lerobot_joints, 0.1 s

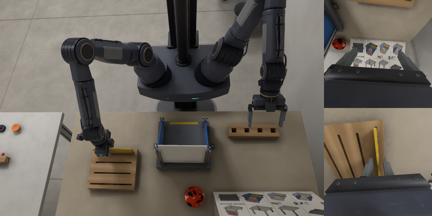R joints 19 33 1 101 -30 43 -87, 448 -343 916, 0 0 -100, -100 -1 0, 25. L joints -10 -11 -29 133 -28 19 -3, 380 334 1067, 58 0 -82, -1 100 0, 110. Torso joints 574. Base. Camera 821 32 2072, -45 -10 -89, -4 99 -9
{"right_j1.pos": 19.2, "right_j2.pos": 33.3, "right_j3.pos": 1.2, "right_j4.pos": 101.3, "right_j5.pos": -29.5, "right_j6.pos": 43.0, "right_j7.pos": -87.2, "right_grip.pos": 22, "left_j1.pos": -10.0, "left_j2.pos": -10.9, "left_j3.pos": -29.3, "left_j4.pos": 132.7, "left_j5.pos": -28.4, "left_j6.pos": 18.7, "left_j7.pos": -3.0, "left_grip.pos": 100, "t1.pos": 573.6, "forward.pos": 0.0, "left.pos": 0.0, "turn_left.pos": 0.0}

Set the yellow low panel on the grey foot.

{"right_j1.pos": 19.2, "right_j2.pos": 35.3, "right_j3.pos": 0.3, "right_j4.pos": 101.8, "right_j5.pos": -30.8, "right_j6.pos": 40.1, "right_j7.pos": -86.1, "right_grip.pos": 22, "left_j1.pos": -10.0, "left_j2.pos": -11.0, "left_j3.pos": -29.2, "left_j4.pos": 132.7, "left_j5.pos": -28.5, "left_j6.pos": 18.7, "left_j7.pos": -2.9, "left_grip.pos": 100, "t1.pos": 573.6, "forward.pos": -0.1, "left.pos": -0.1, "turn_left.pos": 0.0}
